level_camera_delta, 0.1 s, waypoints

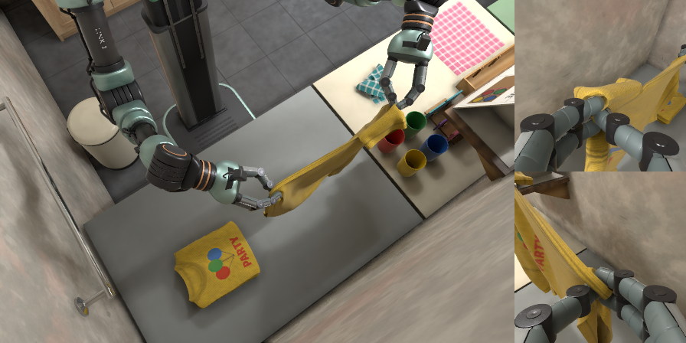R 39 802 229, 86 50 -8, -10 1 -99, 0, tips 0 -6 146, 12 3 147, -12 5 148. L 304 723 409, -19 50 -85, -98 0 22, 0, tips 0 3 146, 12 -5 147, -12 -6 148. Base. Camera 1197, 1 94 33, 100 -1 0

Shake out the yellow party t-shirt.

R508498485500500501500t500528482i500477487m500476486 L508499485498496501501t500472482i500521488m500524487 B499500500
